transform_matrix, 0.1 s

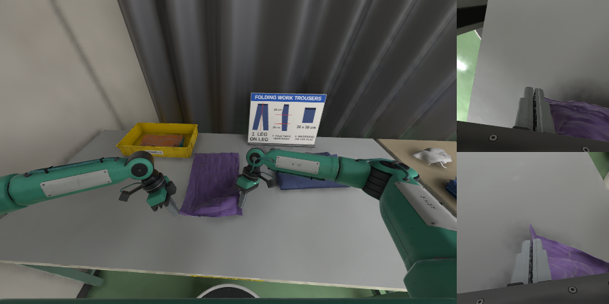R 459 -52 55, -45 26 -85, -63 58 51, 2. L 402 189 106, -24 -34 -91, 93 20 -31, 2. Base. Head 0 42. Camera 139 1 630, 74 0 -67, 0 -100 0
right matrix: -0.629 -0.632 -0.452 0.459 -0.771 0.580 0.263 -0.052 0.096 0.514 -0.853 0.055; gripper: 0.002
left matrix: -0.290 0.928 -0.235 0.402 0.919 0.202 -0.338 0.189 -0.266 -0.314 -0.911 0.106; gripper: 0.002
base: 0.000 0.000 0.000
head: -0.001 0.733

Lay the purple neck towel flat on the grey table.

right matrix: -0.628 -0.623 -0.467 0.460 -0.770 0.585 0.255 -0.054 0.115 0.520 -0.847 0.048; gripper: 0.000
left matrix: -0.287 0.930 -0.228 0.400 0.922 0.204 -0.330 0.189 -0.261 -0.305 -0.916 0.097; gripper: 0.005
